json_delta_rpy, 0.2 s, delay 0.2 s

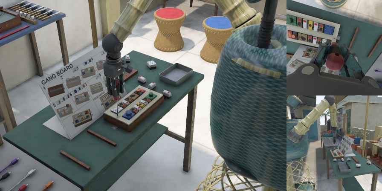R 622 74 1002, 1 0 -100, 18 98 0, 30. Base. Camera -110 1146 1905, 39 -71 -59, -88 -47 -2

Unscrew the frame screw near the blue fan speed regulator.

{"arm": {"rotation": {"roll": -0.1, "pitch": 0.0, "yaw": 23.9}, "grip": 0.00}}
